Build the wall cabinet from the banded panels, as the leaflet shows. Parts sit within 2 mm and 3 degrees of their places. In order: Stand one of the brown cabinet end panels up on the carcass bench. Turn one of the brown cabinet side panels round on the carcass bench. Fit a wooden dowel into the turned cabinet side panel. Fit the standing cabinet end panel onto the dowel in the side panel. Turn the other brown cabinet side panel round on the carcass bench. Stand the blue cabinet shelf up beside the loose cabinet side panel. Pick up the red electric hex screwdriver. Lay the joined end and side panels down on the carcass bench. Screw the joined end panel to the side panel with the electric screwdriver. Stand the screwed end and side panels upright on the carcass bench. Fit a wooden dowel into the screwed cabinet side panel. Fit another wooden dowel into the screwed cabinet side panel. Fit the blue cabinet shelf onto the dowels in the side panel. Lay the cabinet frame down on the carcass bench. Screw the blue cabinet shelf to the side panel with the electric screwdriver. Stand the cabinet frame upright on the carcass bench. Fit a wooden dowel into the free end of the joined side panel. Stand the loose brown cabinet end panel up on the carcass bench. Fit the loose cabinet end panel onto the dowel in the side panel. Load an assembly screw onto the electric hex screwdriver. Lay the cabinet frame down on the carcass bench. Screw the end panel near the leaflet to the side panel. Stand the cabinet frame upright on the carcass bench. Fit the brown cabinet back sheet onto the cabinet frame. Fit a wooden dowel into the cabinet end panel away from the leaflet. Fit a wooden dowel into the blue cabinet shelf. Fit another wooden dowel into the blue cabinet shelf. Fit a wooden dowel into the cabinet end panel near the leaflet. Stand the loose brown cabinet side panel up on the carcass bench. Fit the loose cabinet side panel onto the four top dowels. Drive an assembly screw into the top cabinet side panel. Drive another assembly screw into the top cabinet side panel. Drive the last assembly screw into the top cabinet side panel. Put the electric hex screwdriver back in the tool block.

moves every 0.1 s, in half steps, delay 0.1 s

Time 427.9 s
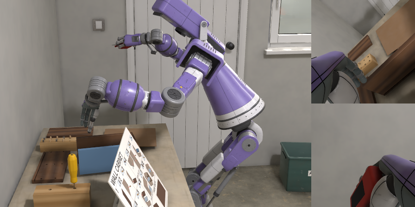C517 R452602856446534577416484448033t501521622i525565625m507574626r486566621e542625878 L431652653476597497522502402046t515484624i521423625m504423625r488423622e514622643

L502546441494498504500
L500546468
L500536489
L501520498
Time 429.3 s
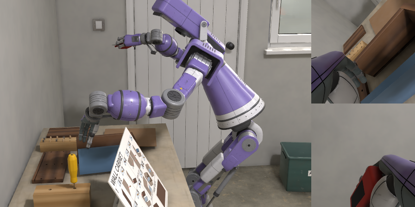C517 R452602856446534577416484448033t501521622i525565625m507574626r486566621e542625878 L431663642473596494523500403046t515484624i521423625m504423625r488423622e514624644

Le504492495
Le506478490
L500498500e509470488
Le506470490
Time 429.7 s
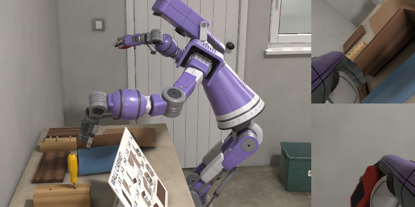C517 R452602856446534577416484448033t501521622i525565625m507574626r486566621e542625878 L431663642473596493523500403046t515484624i521423625m504423625r488423622e515622643

Le508468490
Le505470491
Le502476494
Le501478496
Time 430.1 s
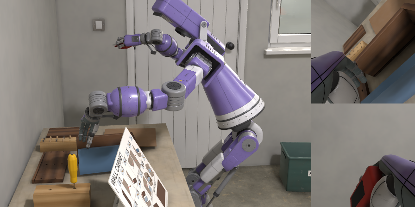C517 R452602856446534577416484448033t501521622i525565625m507574626r486566621e542625878 L431663642474596493523500403046t515484624i521423625m504423625r488423622e516615640

hold
Le503480497
hold
Le501482498
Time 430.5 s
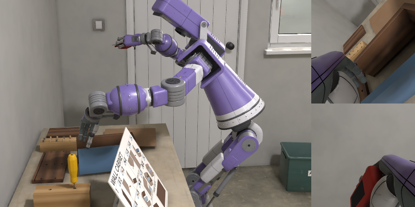C517 R452602856446534577416484448033t501521622i525565625m507574626r486566621e542625878 L431663642473596493523500403046t515484624i521423625m504423625r488423622e516611640

hold
L501500498e503482499
Le498484499
hold
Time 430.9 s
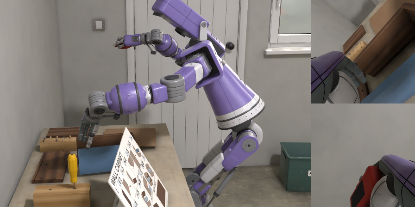C517 R452602856446534577416484448033t501521622i525565625m507574626r486566621e542625878 L431663642473596494523500403046t515484624i521423625m504423625r488423622e516607639

hold
hold
hold
L502520501t500498500i500502500m500502500r500503500
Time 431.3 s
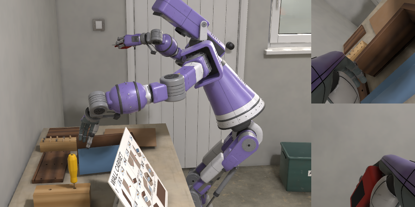C517 R452602856446534577416484448033t501521622i525565625m507574626r486566621e542625878 L431663642473596494523500403046t515484624i521423625m504423625r488423622e515606639

L501542503t500495500i500505500m500504500r500505500
L500554500m500504500
L500556500499500502500t500496500i500504500m500504500
L500548500t501489498i500506499
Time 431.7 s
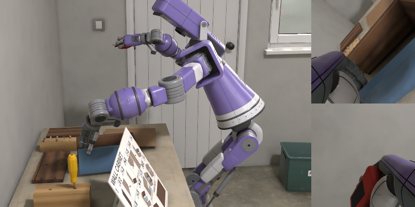C517 R452602856446534577416484448033t501521622i525565625m507574626r486566621e542625878 L431672642473596494523500403037t515479624i521428625m504427625r488428622e514609640

L500536500t500499500i500501500
L500520500t500493499i500504500m500502500
Lt499504501i500498500m500500501
hold
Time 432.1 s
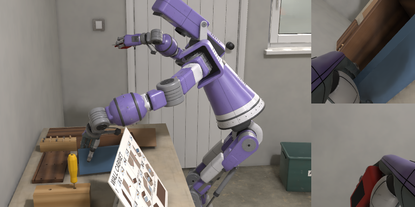C517 R452602856446534577416484448033t501521622i525565625m507574626r486566621e542625878 L431678642473596493523500403027t515473623i521432625m504429625r488428622e513612641

Li500497500m500499500
Lt500498501i500502501m500503500r500503500
Lt500495501m500506500r500505500
Lt500495500i500504500r500505500
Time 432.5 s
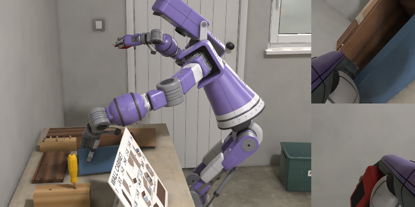C517 R452602856446534577416484448033t501521622i525565625m507574626r486566621e542625878 L431678642473596493523500403030t515476625i521430626m504430626r488430622e513612641

Lt500494500i500506500m500506500r500505500
Lt500494500i500506500m500506500r500505500
Lt500495500i500506500m500506500r500505500
Lt500494500i500506500m500506500r500505500
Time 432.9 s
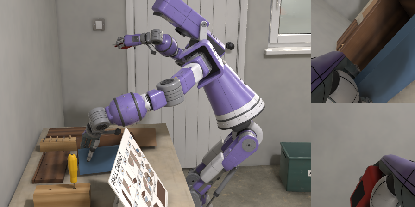C517 R452602856446534577416484448033t501521622i525565625m507574626r486566621e542625878 L431678642473596493523500403016t515468625i521437626m504438626r488436622e513612641

Lt500498499i500506499m500501499r500505500
Lt500495498i500503499m500503498r500507500
Lt501487496i499506498m500505498r500502499
Lt502479493i499509497m500507498r500503499
Lt502477492i499511496r500504498
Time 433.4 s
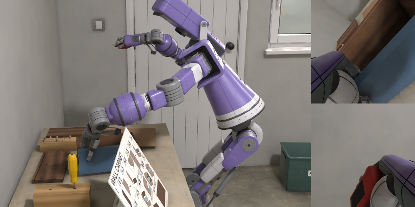C517 R452602856446534577416484448033t501521622i525565625m507574626r486566621e542625878 L431678642473596493523500403012t515467625i521440626m504440626r488440622e513612641

Li500512496m501507497r500504499
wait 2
L506486500501500496500
L512470502502500494500
L518458505503500493500
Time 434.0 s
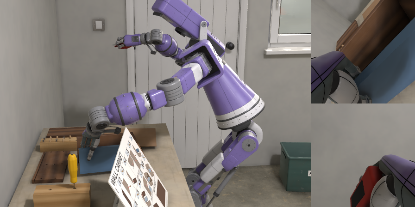C517 R452602856446534577416484448033t501521622i525565625m507574626r486566621e542625878 L432677642474596494523500403011t515467625i522441626m504440626r487441622e513611641

L521454506503498493500
L528446506502498490500
Rt512549477r503492498 L533442509502500488500
L537446510504500489500
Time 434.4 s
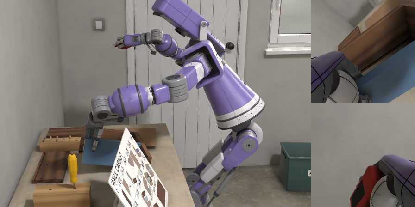C517 R452602856446534577416484448033t501521622i525565625m507574626r486566621e542625878 L437666644481598495523500403011t515467625i522441626m504441625r487441622e518607638

L539450509504500489500
L541452510502500488500
L545454511502500488500t502477491m500505498r501504498
L549458512503500486500
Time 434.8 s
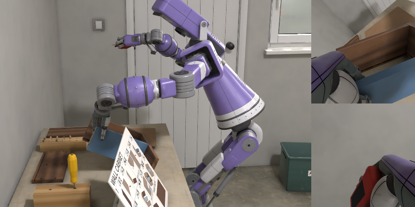C517 R452602856446534577416484448033t500522622i525565625m507574626r486566621e542625878 L446656646488599497523500403011t515467625i522441626m504441625r487441622e524602636

L551460511505500487500
L553464512504500489500r500502499
L555468513502498488500e538488491
L555474513502498488500e539492494
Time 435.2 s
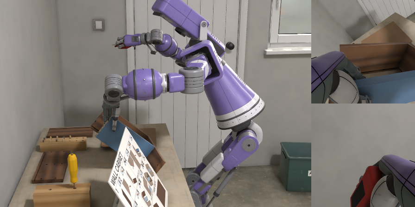C517 R452602856446534577416484448033t500522622i525565625m507574626r486566621e542625878 L458648648497600499523500403011t515467625i522441626m504441625r488441621e532598634

L557476513502500488500
L557482513502500488500
L559486514504500489500
L561490515
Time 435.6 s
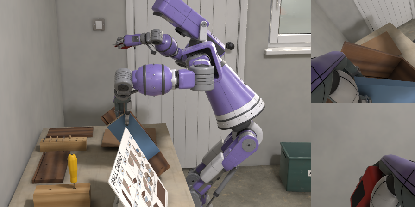C517 R452602856446534577416484448033t500522622i525565625m507574626r486566621e542625878 L471643652505600501523500403011t515467625i522441626m504441625r487441621e542595633

L563494514499500502500
L567498515497500514500
L567502515495500524500
L565506514494500528500e604496525
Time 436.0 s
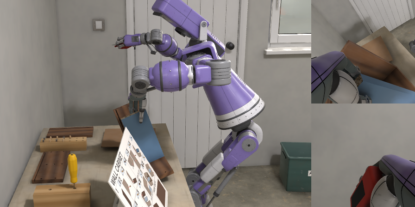C517 R452602856446534577416484448033t500522622i525565625m507574626r486566621e542625878 L485643655498600500523500403011t515466625i522441626m504441625r487441621e557591634

L560510512494500528500
L546510509496498522500
L534508507496498516500
L524506505498500510500
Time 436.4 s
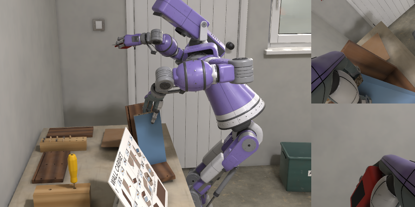C517 R452602856446534577416484448033t500522622i525565625m507574626r486566621e542625878 L496645658479598495523500403011t515466625i522441626m504441625r487440621e579591640

L522506504499500508500
L520506503499500508500
L518506503499500508500
L512504502498500506500
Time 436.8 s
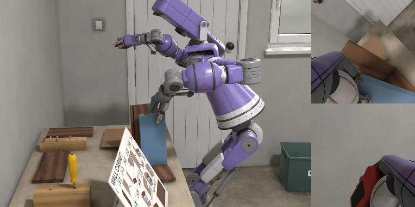C517 R452602856446534577416484448033t500522622i525565625m507574626r486566621e542625878 L501646659471596494523500403011t515466625i522441626m504441625r487440621e588592645

hold
Lt503478492i498512495m500505499
hold
L498500499t502483494i499509496m500504499r501502499
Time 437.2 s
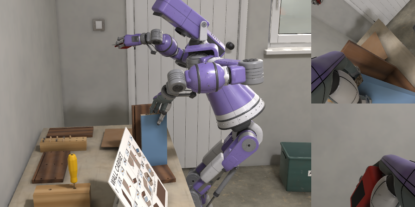C517 R452602856446534577416484448033t500522622i525565625m507574626r486566621e542625878 L501646659469595493523500403011t515466625i521441626m504440625r487441621e590593646

Lt501494498i501503499m500501499r500501500
Lt500501500i501500500m500500499r500499500
Lt500501500i501499501m500499500
Lt500501500i500498500m500498500r500498500
Lt500502500i500498500m500497500r500497500
Lt500505500i500494500m500494500r500494500
